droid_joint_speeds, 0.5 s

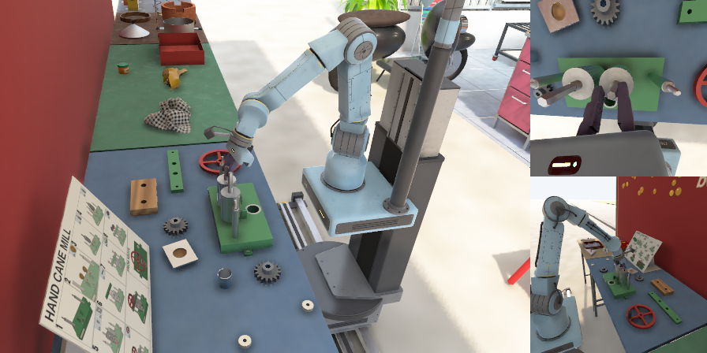R joints -57 19 -47 119 22 29 152, 519 143 968, 43 8 -90, 19 -98 0, 21. Torso joints 436. Base. Camera 685 1162 1650, -22 -79 -57, -97 24 5

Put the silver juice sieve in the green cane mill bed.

[-0.02, -0.01, -0.03, -0.02, -0.04, 0.04, 0.01, 0.71, 0.000, 0.000, 0.000, 0.000]
